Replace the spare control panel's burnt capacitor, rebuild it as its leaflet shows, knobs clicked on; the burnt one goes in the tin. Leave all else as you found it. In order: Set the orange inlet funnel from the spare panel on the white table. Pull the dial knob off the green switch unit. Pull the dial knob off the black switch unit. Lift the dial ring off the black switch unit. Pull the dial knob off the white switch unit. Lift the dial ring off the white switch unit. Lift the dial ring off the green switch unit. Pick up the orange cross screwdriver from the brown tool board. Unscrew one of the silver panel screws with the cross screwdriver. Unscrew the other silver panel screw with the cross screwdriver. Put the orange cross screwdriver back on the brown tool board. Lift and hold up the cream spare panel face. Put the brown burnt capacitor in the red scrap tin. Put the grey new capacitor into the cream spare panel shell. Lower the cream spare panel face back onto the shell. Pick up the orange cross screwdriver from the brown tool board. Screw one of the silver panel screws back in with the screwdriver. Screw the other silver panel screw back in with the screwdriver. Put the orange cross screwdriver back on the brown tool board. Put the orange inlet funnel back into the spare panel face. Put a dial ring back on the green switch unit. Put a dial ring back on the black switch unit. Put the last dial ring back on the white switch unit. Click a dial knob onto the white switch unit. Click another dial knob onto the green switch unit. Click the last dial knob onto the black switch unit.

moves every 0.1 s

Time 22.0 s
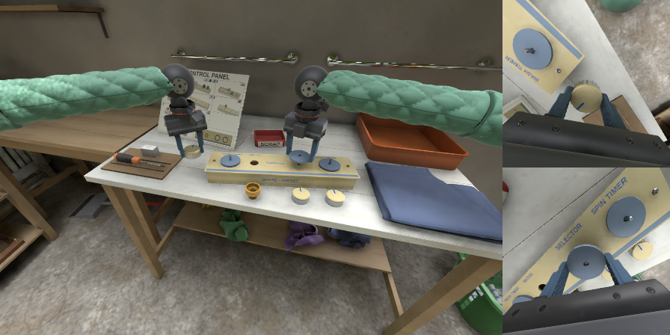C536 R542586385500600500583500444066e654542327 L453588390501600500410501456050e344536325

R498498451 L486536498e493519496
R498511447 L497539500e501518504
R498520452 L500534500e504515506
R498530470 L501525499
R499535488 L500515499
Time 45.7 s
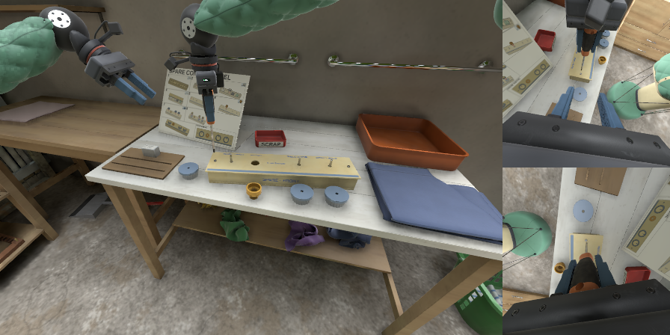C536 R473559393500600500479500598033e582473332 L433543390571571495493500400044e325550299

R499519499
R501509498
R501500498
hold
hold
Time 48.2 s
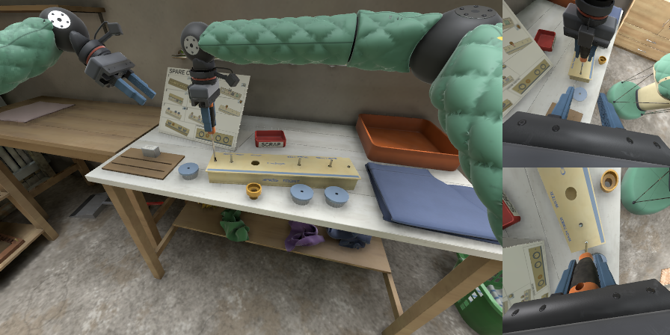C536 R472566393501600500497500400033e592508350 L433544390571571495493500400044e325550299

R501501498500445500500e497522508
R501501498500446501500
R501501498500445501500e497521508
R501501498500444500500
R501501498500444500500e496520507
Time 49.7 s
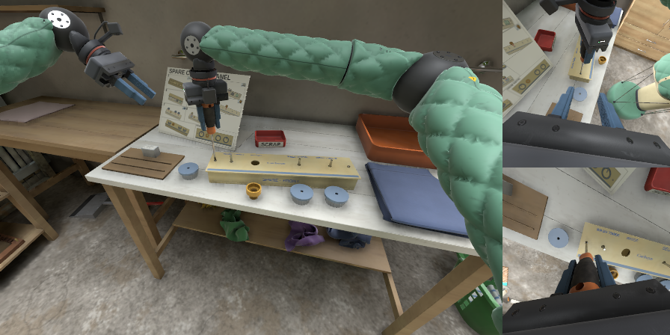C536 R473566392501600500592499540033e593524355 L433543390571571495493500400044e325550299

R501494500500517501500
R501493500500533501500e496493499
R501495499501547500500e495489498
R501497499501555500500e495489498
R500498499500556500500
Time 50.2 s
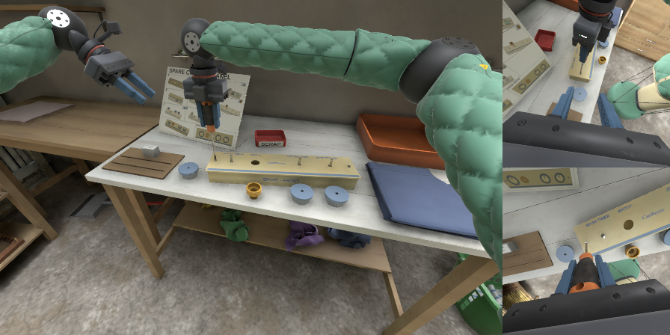C536 R473564392500600500594500465033e593519353 L433543390571571495493500400044e325550298

R500498501500555500500e492490499
R501499500500555500500 L501499499
R501498500500556500500e494488497
R501498500500555500500
R501498500500555500500e493487497
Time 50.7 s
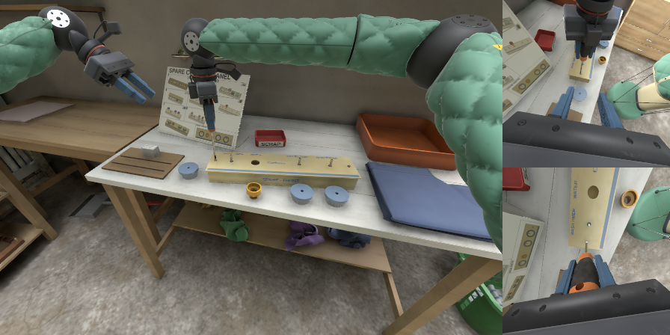C536 R473564393500600500517500402033e592511351 L433543390571571495493500400044e325550298

R501498500501556500500
R502498499501555500500e493486496
R502498499500556500500
R502498499500556500500e492486495
R502499499500555500500
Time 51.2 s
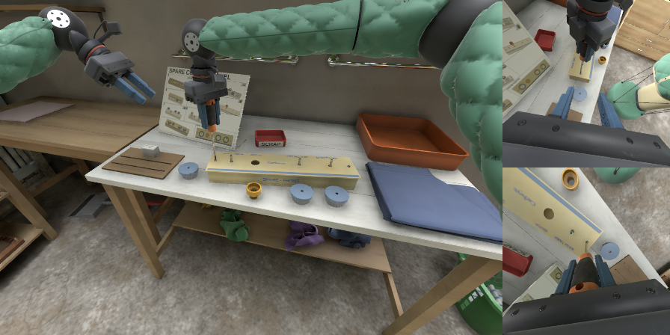C536 R473564393501600500424501436033e591501347 L433543390571571495493500400044e325550298

R502498499501556500500e491483494
R502498499501555501500
R502497498501555501500e489482493
R502499498500555500500
R501498498500557500500e485481492
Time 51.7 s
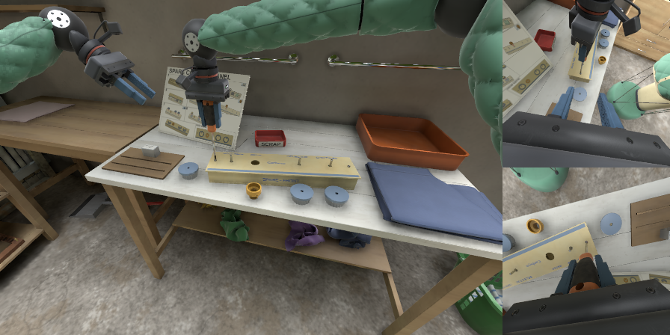C536 R473565393501600500406501533033e588489342 L433543390571571495493500400044e325550298

R502498498500556500500
R502497498500555500500e484480490
R501499498501551500500
R501501498501531500500
R501504498500508501500
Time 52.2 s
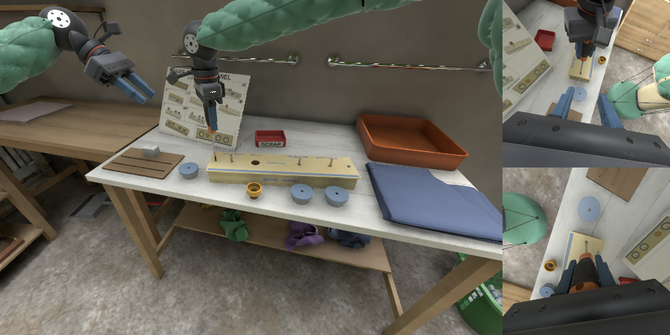C536 R474565393501600500458500591033e583478336 L433543390571571495493500400044e325550299

R501503500500478501500e500517512
R501501501500455500500
R501501501500444500500e506532519
R501501500500442500500
R500501500500442500500e504531517
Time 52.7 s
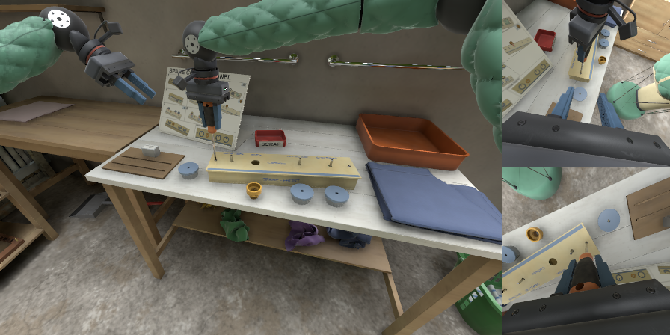C536 R474565393501600500404501528033e588488341 L433543390571571495493500400044e325550299

R500501500500442500500e502529516
R500501500500442501500e502529515
R500501499500443501500
R500501499500442500500e500529514
R500501499500441500500e499527512
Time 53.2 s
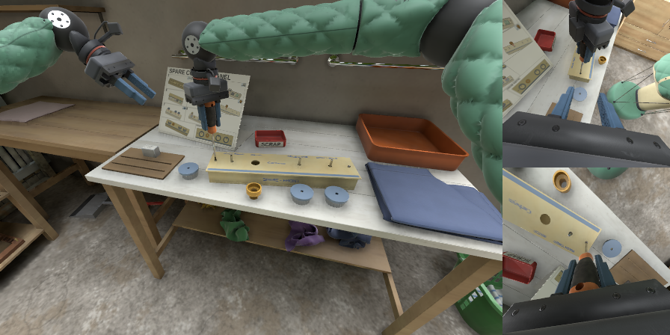C536 R473566393501600500429501429033e591500347 L433544390571571495493500400044e325550298

R500501499500441500500
R500501498500441500500e497526511
R500501498500442500500
R500501498500442500500e497522509
R501501498499442500500
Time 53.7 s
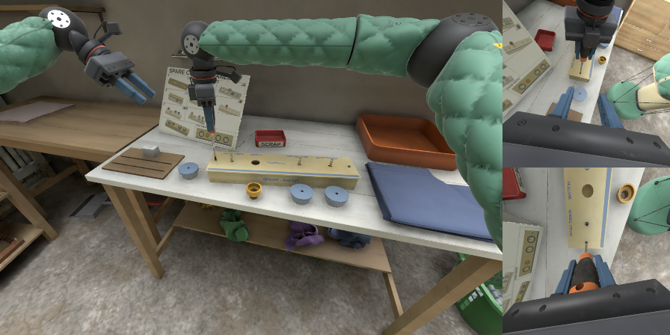C536 R473565393501600500529500404033e592510351 L433543390571571495493500400044e325550299

R501501498500441500500e497522508
R501501498500442501500
R501501498500443501500e498521507
R501501498500444501500
R501501498500445501500e497519506
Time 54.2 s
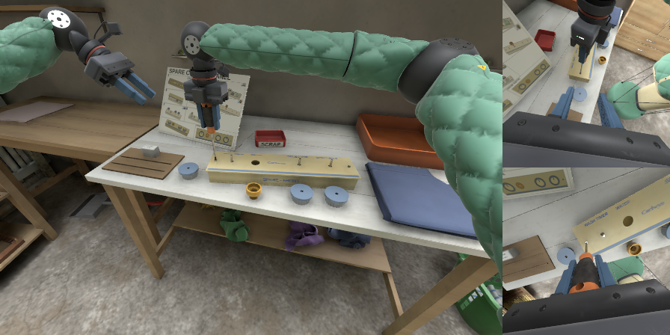C536 R473565392501600500597499478033e593519354 L433543390571571495493500400044e325550299

R502501498500444501500
R502501498500445501500e497520506
R501501499500462501500
R501501499499485500500
hold
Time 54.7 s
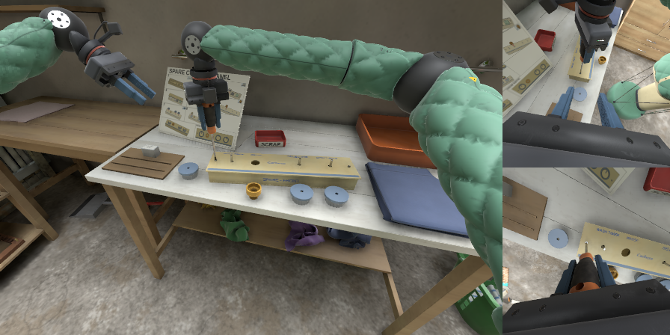C536 R473566392501600500591499541033e593524355 L433543390571571495493500400044e325550298

hold
R501497499500507501500
R501494500500516501500
R501493500500533501500e495492499
R500495499500547500500e494488498
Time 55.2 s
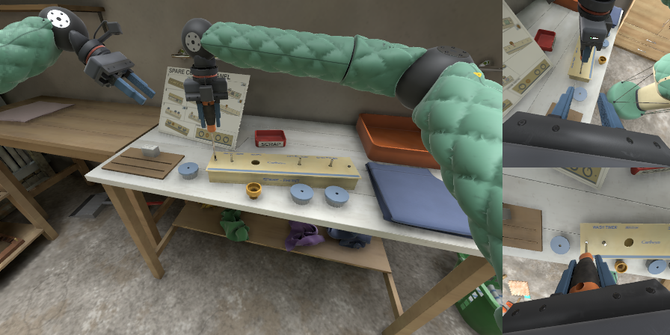C536 R473564392500600500600500506033e593522354 L433543390571571495493500400044e325550298

R500496499501555500500e494488498
R500498500500556500500e493490499
R501498501500556500500
R501499500500555500500e494490498
R501499500501556500500
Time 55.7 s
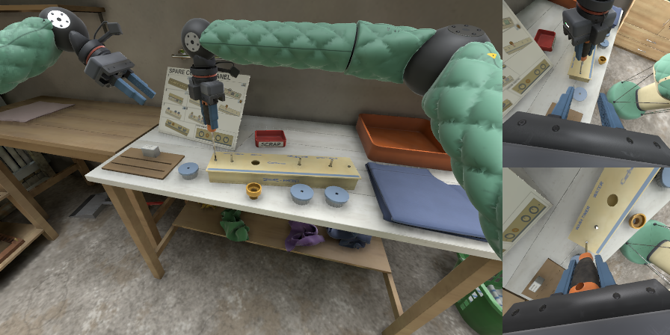C536 R473564393500600500556500417033e593514352 L433543390571571495493500400044e325550298

R501498500501555500500e493488497
R501498499500556500500
R501497499500555500500e493488497
R502499500500556500500e493486496
R502498500500555501500
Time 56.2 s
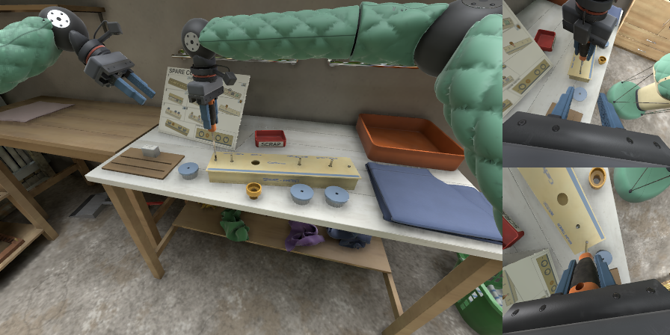C536 R473564394501600500457500410033e592504349 L433543390571571495493500400044e325550298

R502498499500555501500e492486496
R502498499500556500500
R502498499501556500500e489483494
R502499499500555500500
R502497498500555500500e488482493
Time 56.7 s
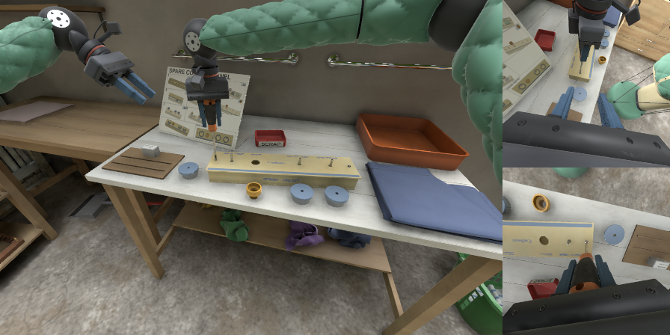C536 R474564394500600500400500493033e590494344 L433543390571571495493500400044e325550298

R502498498500555500500
R501498498501555500500e487482492
R502499498501557500500
R501497498500555500500e484481491
R501499498500552500500
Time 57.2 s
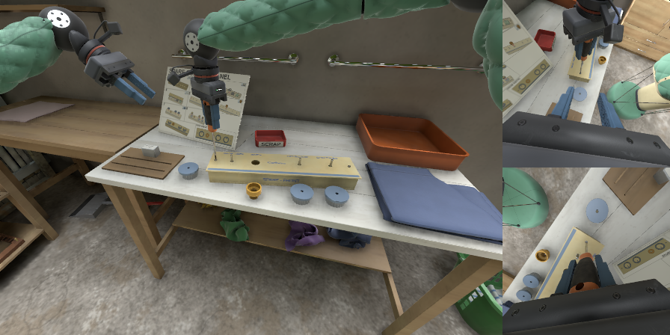C536 R474564393501600500443501582033e585481338 L433543390571571495493500400044e325550298

R501501498501532500500
R502504498501507500500
R501503500500478501500e500516511
R501501501500455500500
R501501501500444500500e506532519
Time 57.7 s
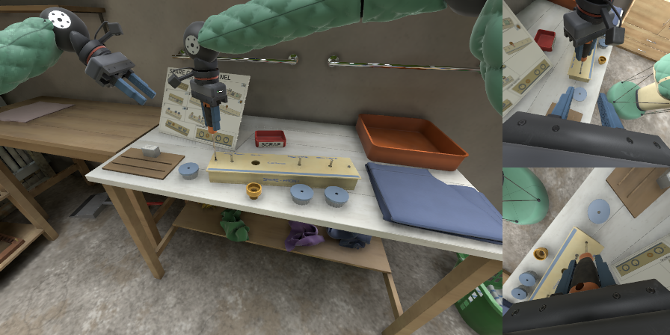C536 R474566393501600500424501565033e585482338 L433544391571571495493500400044e325550299

R501501500500443500500
R500501500500442500500e504531517
R500501500500442500500
R500501499500442500500e502530515
R501501499499442501500e501528514
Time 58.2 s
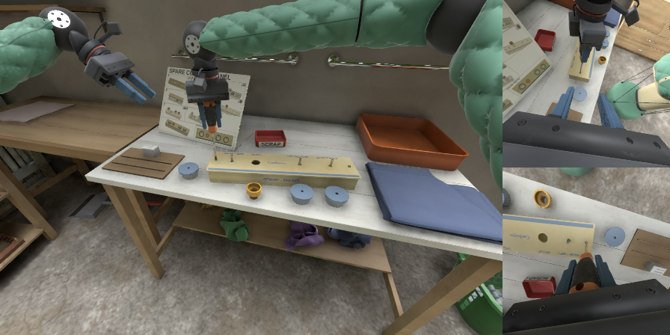C536 R474565394501600501406501465033e590495345 L433543390571571495493500400044e325550299

R500501499499442500500
R500501499500442500500e498528513
R500501498500442500500
R500501498500442500500e497525511
R500501498500442500500
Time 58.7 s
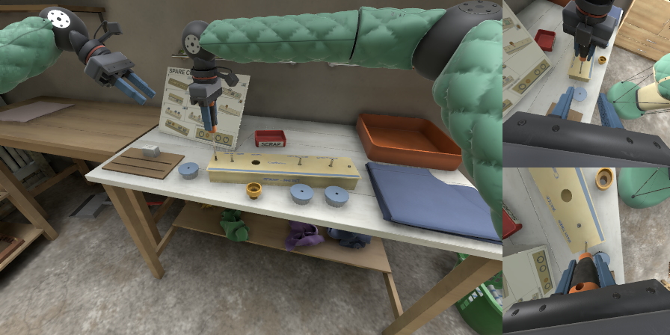C536 R473565393501600500486500401033e592507349 L433543390571571495493500400044e325550298

R500501498500442500500e497523509
R501501498499441500500
R501501498499442500500e497523508
R501501498500442501500
R501501498500442501500e498521507
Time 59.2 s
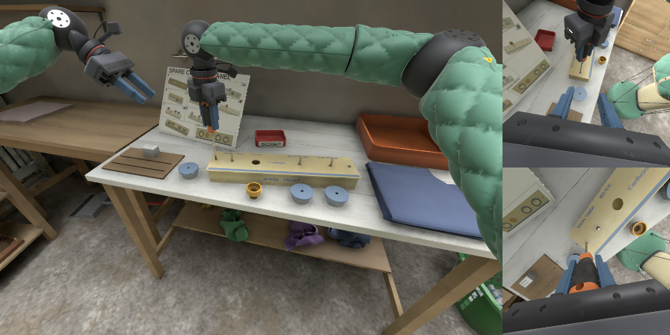C536 R473565393501600500581499441033e593516353 L433543390571571495493500400044e325550299

R502501498500443501500
R502501498500445501500e498519506
R502501499500445500500
R501501499500446500500e494517506
R501501499500463501500
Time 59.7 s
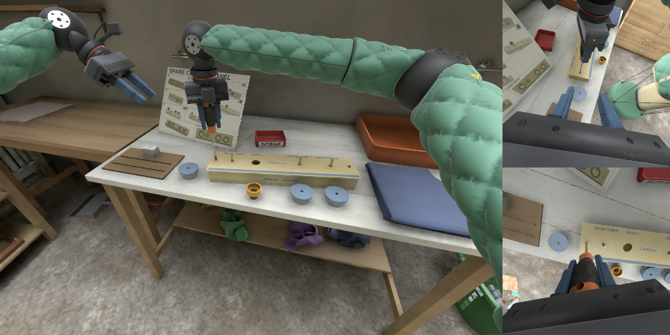C536 R473565393501600500594499535033e593523355 L433544390571571495493500400044e325550298

R501501499500485501500
hold
hold
R501497500500506501500
R501494500500516501500
